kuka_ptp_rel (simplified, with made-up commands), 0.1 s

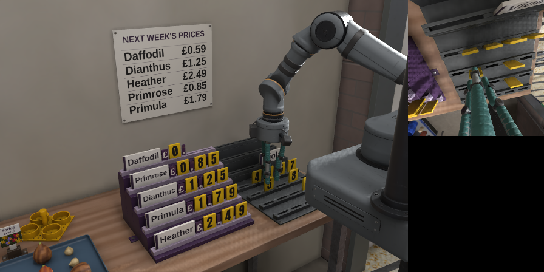R joints 82 -102 54 92 -10 39 -21, 467 -15 62, 0 0 -100, 51 -86 0, 30. Torso joints 821. Base. Camera -351 717 623, 80 -48 -36, -52 -86 -2

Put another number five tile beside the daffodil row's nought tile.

PTP_REL {A1 -0.14, A2 0.17, A3 0.47, A4 -0.19, A5 0.10, A6 -0.30, A7 0.04}
GRIP(21.8)
